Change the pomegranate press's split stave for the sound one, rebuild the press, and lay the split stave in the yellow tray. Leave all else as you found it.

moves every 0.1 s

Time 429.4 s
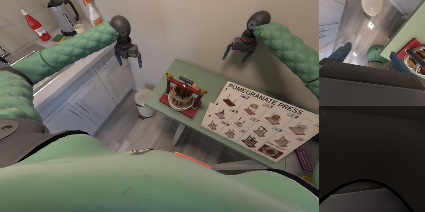C561 R616632405500600500598500482110e669592291 L456630389500600500598500482110e346596331

R500498499 L500498499
Re498495507
Re502485506
Re503479507
Re503477508
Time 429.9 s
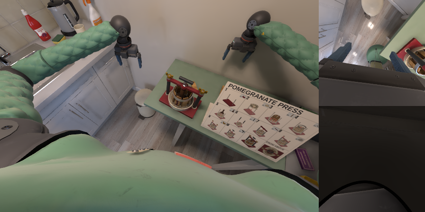C561 R616632405500600500598500482110e671586291 L456630390500600500598500482110e346596331

Re503476508
Re502476508
Re500476510
Re500479508
Re499479509
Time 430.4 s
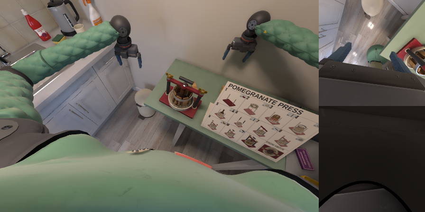C561 R616632405500600500598500482110e674572292 L456630390500600500598500482110e347596331

Re498478510
Re497478511
Re497479510
Re496477511
Re495479511
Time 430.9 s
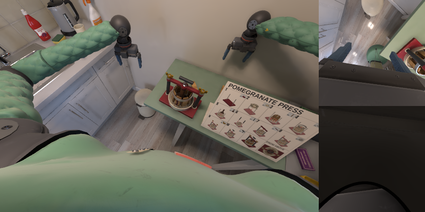C561 R616632405500600500598500482110e675558294 L456630389500600500598500482110e346596331

Re494479512
hold
Re495497508
hold
hold
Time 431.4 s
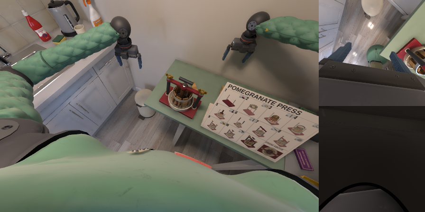C561 R616633405500600500598500482110e675553295 L456631390500600500598500482110e346597330

R500500498
hold
B500502498
B498508492
B496518482
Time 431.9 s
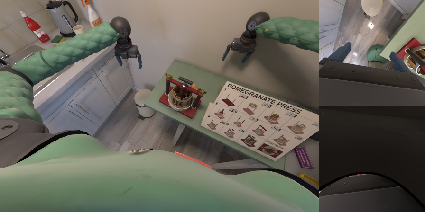C561 R615634405500600500598500482110e674553296 L456631389500600500598500482110e345597329

B494528471
B492538462
B491545455
B490550450
B489555444
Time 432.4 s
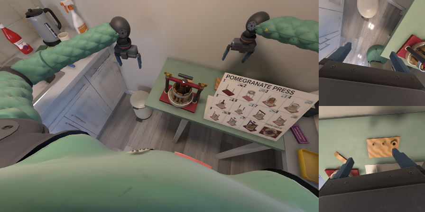C561 R615633405500600500598500482110e676553299 L456631390500600500598500482110e347597328

B489556443
B489558441
B490556444
B490554445
B491547451
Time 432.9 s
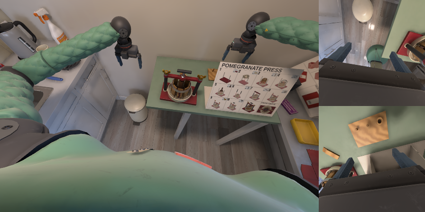C561 R616633405500600500598500482110e677553299 L457631390500600500598500482110e348597328

B492541459
B493531469
B495522477
B497512487
hold
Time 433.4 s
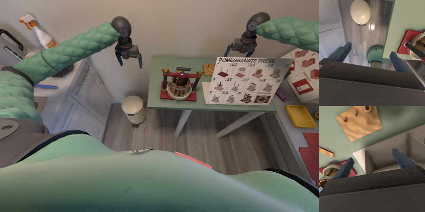C561 R617633405500600500598500482110e676553295 L457631390500600500598500481110e348597331

hold
hold
hold
L498499498
hold
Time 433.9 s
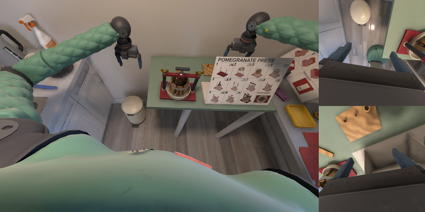C561 R616633405500600500598500482110e675553295 L456631389500600500598500482110e346597330

hold
hold
hold
R488499499499506500460 L511500493501500500460
R474499498499512500460 L521502488501499500460
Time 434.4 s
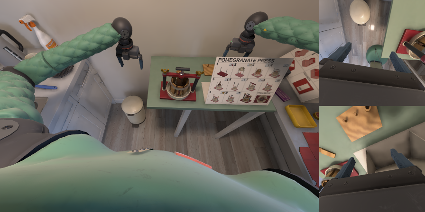C561 R612633405500600499597500476091e674553296 L459631388500600501598500482104e347597331

R464498499498515500460 L528503484501499500460
R460498499497517500460 L531503482501499500463
R458497499497519500460 L533502481501499500500
R459496498498519499478e479501527 L533501481501498500500e523507518
R459495498498518499500e479500527 L532501480502498499500e521497520
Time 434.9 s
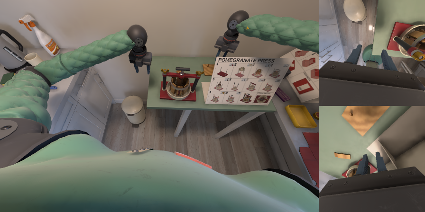C561 R593633405500600495585497448023e667553306 L475633379500600502599501484056e358604338

R459495498497518499500e478502527 L532501480e523502518
R459495497497519499500 L533501480501499500500e527505519
R460494498498519499500 L533501480501499500500e526497521
R458493498498519499500 L534501480501499499500e527499520
R459492497497518499500 L533501480501499499500e529505517
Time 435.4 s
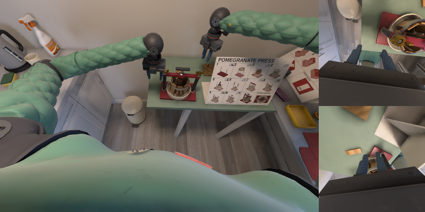C561 R568630404499599490559492420023e656553318 L495635368500600505599500487056e371603348

R460491496497518499500 L532502480502499500500e529499519
R460491496497518498500 L532502481502498500500e530495520
R460492495497519498500 L533502481
R460493494498519498500 L533502481501499499500e533501516
R460496492498518497500 L534503481501499499500e533493519
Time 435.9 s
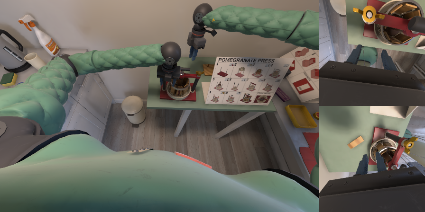C561 R546627402499599485527486405023e645552329 L513637358501600508599500489056e387603357

R462501490497518497500 L534504482501499500500e534498516
R471513489497518497500 L533508485501499500500e535508510
R478523488497518497500 L533511487502499499500e534513506
R487527489498516498500 L527513493502499499500
R494522491498513499500 L520512498501499500500
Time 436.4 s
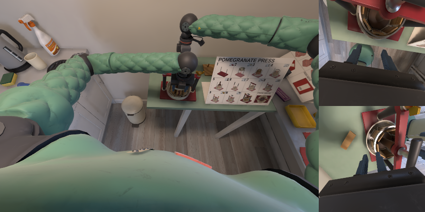C561 R534637397498598480496480402023e636556335 L529643353501599510600500491056e405606363

R498513494499507499500 L511507500
hold
hold
hold
L499499499
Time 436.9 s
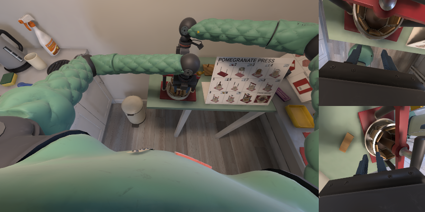C561 R534639396498598479492479402023e636559335 L530644353501599510600500492056e407607363

hold
hold
R500498499 L500498498
L499498498
hold
R500498498
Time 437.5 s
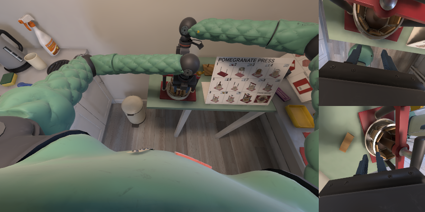C561 R534639396498598479492479402023e636558335 L530644353501599510600500492056e407607363

hold
R499502495 L500501501
R498508489 L501505506
R498513486 L501508510
R499515488500501500500 L501509511
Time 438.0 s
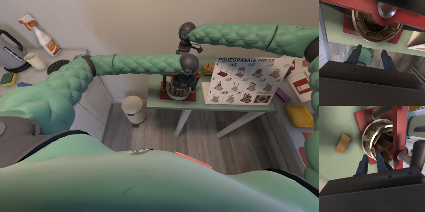C561 R533643392498598480492479402023e637560334 L531647356501599510600500492056e407607363

R499514492 L500508509
R499514494 L500508506
R499513495 L500508504
R499512496 L500507502
R499509495 L500505502
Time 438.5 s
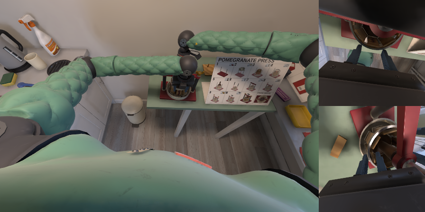C561 R533651389498598479492479403023e637565333 L531652359501599510600500492056e406609362

R500504494 L500502504
R500500495 L500499504
R499498496 L500497504
R499497496 L500494503
R499494495 L500489503
